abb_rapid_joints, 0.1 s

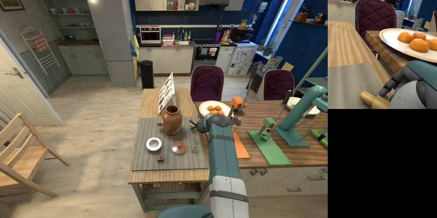R joints 10 71 76 -14 44, 775 -92 878, 36 36 -86, 72 -70 1, 25, tips 15 19 124, 15 75 125, 6 43 74. Torso joints 764. Base. Camera 25 173 1724, 76 0 -65, 0 -100 0
MoveAbsJ [10.1,70.7,76.0,-13.5,44.4], vmax, fine, tool0;
g_MoveTo 24.7;
Set_thumb [14.9,19.2,124.1];
Set_index [14.9,74.6,124.8];
Set_middle [6.2,43.3,74.5];
Set_torso [763.5];
Set_base [0.0,0.0,0.0];

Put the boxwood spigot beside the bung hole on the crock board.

MoveAbsJ [10.5,71.5,79.8,-23.4,54.4], vmax, fine, tool0;
g_MoveTo 24.5;
Set_thumb [14.5,19.3,124.2];
Set_index [14.8,74.7,124.8];
Set_middle [6.2,43.3,74.6];
